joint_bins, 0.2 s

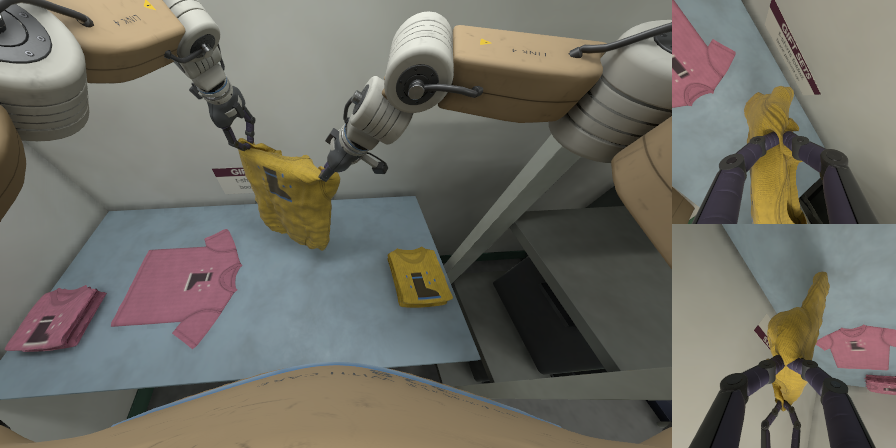R joints 102 5 -93 83 -62 -14 9, 520 22 476, 49 35 -79, -84 44 -32, 0, tips 0 -6 147, 0 10 148. L joints 110 3 -134 37 -58 34 -70, 629 233 478, 35 -3 -93, 85 -42 33, 0, tips 0 6 146, 0 -11 148. Torso joints 751. Base. Head 0 52. Camera 93 1 813, 61 0 -79, 0 -100 0

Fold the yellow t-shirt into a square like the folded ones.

127 125 127 127 131 121 130 0 128 128 128 128 128 128 122 119 111 108 138 144 123 1 128 128 128 128 128 128 128 128 128 128 128 128
